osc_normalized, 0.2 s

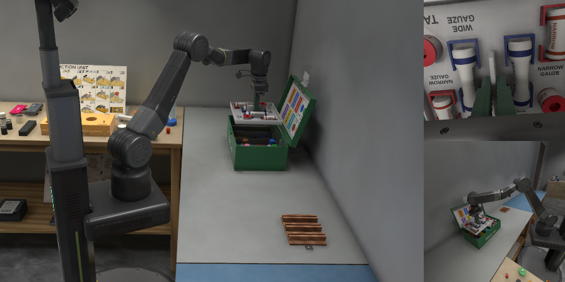R 686 188 999, 0 0 -100, 37 93 0, 5. Base. Camera -279 -1318 1642, 41 81 -42, 90 -43 4

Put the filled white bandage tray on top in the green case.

[0.000, -0.002, -0.163, 0.000, 0.000, 0.000, 1.00, 0.000, 0.000, 0.000]
